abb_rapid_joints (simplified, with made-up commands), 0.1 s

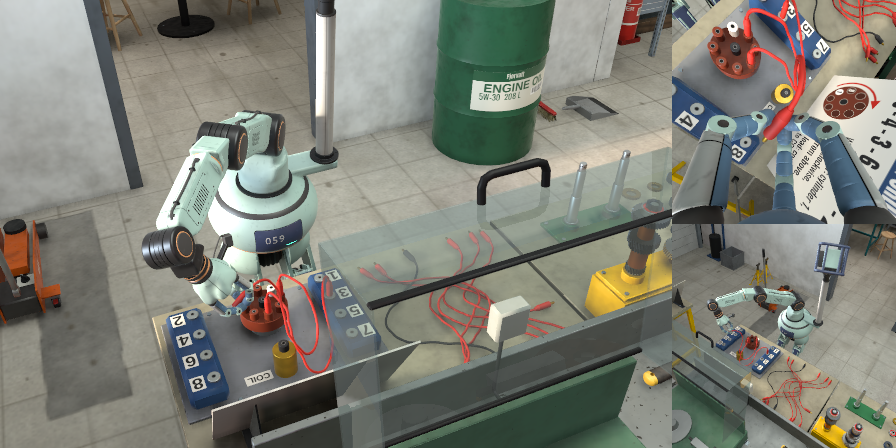R joints 32 52 40 26 104 -44, 537 -223 262, -12 51 -85, 98 22 -1, 6, tips 0 -20 145, 5 4 144, -6 4 145. Torso joints 282. Base. Camera 1617 -423 1280, -74 29 -60, 38 92 -3
MoveAbsJ [31.8,52.4,39.6,26.1,104.1,-43.7], v10, fine, tool0;
g_MoveTo 5.8;
Set_thumb [0.0,-19.8,145.4];
Set_index [4.6,4.0,144.3];
Set_middle [-5.6,4.0,144.9];
Set_torso [281.8];
Set_base [0.0,0.0,0.0];

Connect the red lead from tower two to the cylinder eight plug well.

MoveAbsJ [35.8,57.5,34.2,34.6,105.5,-35.3], v400, fine, tool0;
g_MoveTo 20.8;
Set_thumb [0.0,5.5,131.2];
Set_index [-22.0,-12.5,120.1];
Set_middle [21.9,-12.8,120.0];
